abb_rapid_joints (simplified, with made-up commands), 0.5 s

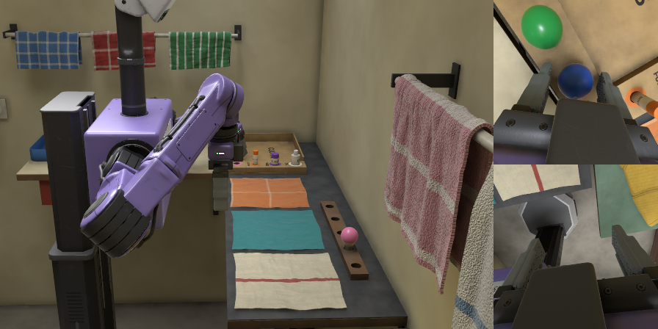R joints 149 87 74 139 10 -152 123, 269 -288 272, 0 0 -100, 0 -100 0, 94. L joints 142 135 58 115 -94 -113 68, 316 643 55, 25 30 -92, 77 -64 0, 63. Torso joints 677. Base. Camera 283 -1377 735, 3 94 -34, 100 -3 1
T_ROB_R: MoveAbsJ [149.4,86.9,73.8,139.1,10.3,-152.0,123.4], v10, fine, tool0;
T_ROB_R: g_MoveTo 94.0;
T_ROB_L: MoveAbsJ [142.2,135.1,58.5,114.6,-94.3,-113.0,68.4], v10, fine, tool0;
T_ROB_L: g_MoveTo 63.4;
Set_torso [677.3];
Set_base [0.0,0.0,0.0];

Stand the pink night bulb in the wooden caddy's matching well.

T_ROB_R: MoveAbsJ [149.5,86.8,73.8,139.0,10.6,-152.2,123.6], v10, fine, tool0;
T_ROB_L: MoveAbsJ [138.7,128.9,68.4,118.0,-79.1,-125.4,78.6], v150, fine, tool0;
Set_torso [676.4];
